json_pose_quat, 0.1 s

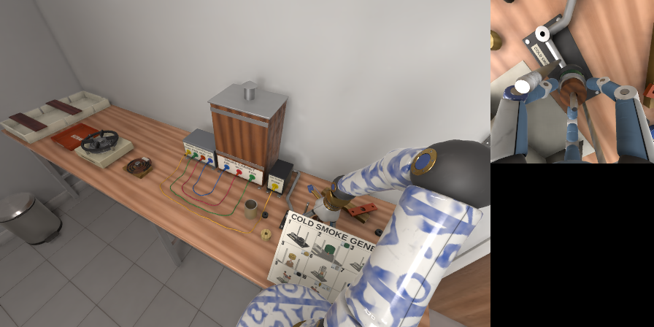R 472 -97 894, 15 6 -99, 9 -99 -4, 50, tips 0 -33 146, 29 17 146, -28 17 146. Base. Camera 23 156 1609, 73 4 -69, 6 -100 0
{"arm": {"position": [0.472, -0.097, 0.894], "rotation": [0.025, -0.996, -0.044, -0.079], "gripper": 0.050, "thumb": [0.000, -0.033, 0.146], "index": [0.029, 0.017, 0.146], "middle": [-0.028, 0.017, 0.146]}, "base": [0.000, 0.000, 0.000]}

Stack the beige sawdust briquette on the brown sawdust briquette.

{"arm": {"gripper": 0.053, "thumb": [0.000, -0.035, 0.146], "index": [0.030, 0.017, 0.146], "middle": [-0.030, 0.017, 0.146]}}
